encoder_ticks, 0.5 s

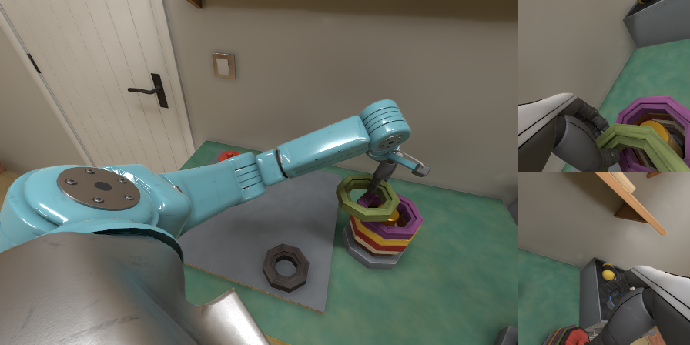R joints 115 19 -67 79 70 -104 55, 540 -89 520, 0 0 -100, 100 0 0, 96, tips 15 -12 123, 21 106 124, 4 106 125. L joints 55 28 -37 92 27 -92 41, 592 232 207, -4 0 -100, -98 -17 4, 18, tips 15 -30 124, 22 -62 125, 4 -63 125. Torso joints 353. Base. Camera 103 67 617, 45 60 -66, 80 -60 0
3358,2261,1289,2951,2847,870,2673,96,15,-12,123,21,106,124,4,106,125,2679,2370,1629,3099,2355,1002,2517,18,15,-30,124,22,-62,125,4,-63,125,353,0,0,2048

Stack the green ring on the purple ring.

3358,2261,1289,2952,2847,870,2674,96,15,-12,123,21,106,124,4,106,125,2766,2245,1587,2857,2334,1115,2446,4,16,-53,115,21,-49,121,4,-57,122,353,0,0,2048
